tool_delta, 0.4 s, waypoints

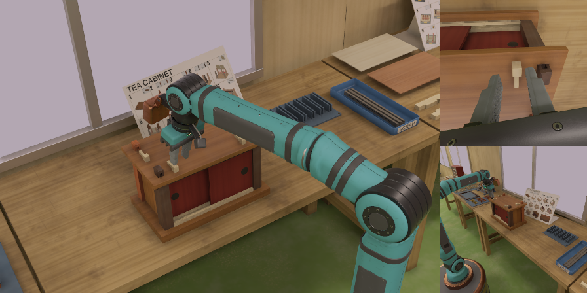R -158 967 1268, -19 97 17, -72 -2 -70, 30. Base. Camera 2042, -3 59 80, 100 5 0

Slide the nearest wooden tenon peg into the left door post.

R486507511505529524500 B500500500
